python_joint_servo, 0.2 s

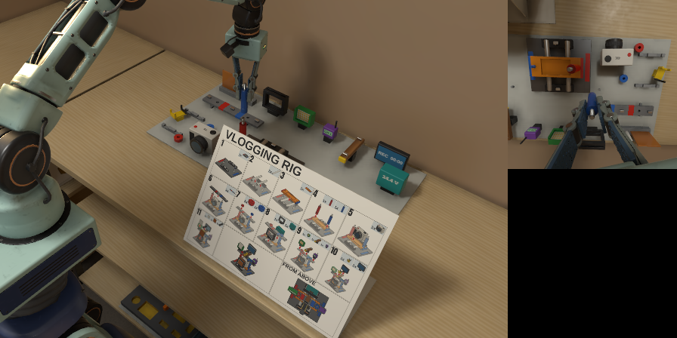R joints -11 55 -23 61 20 67 -28, 675 -8 172, 1 -1 -100, -30 95 -1, 19. Torso joints 420. Base. Camera -198 -658 912, 60 41 -69, 61 -79 5
arm.servo_j([-0.185, 0.963, -0.396, 1.059, 0.345, 1.171, -0.489])
arm.gripper.move(0.019)
torso.move(0.420)
base.move(0.000, 0.000, 0.000)

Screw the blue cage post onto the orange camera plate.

arm.servo_j([-0.121, 0.911, -0.349, 1.110, 0.294, 1.165, -0.896])
arm.gripper.move(0.000)
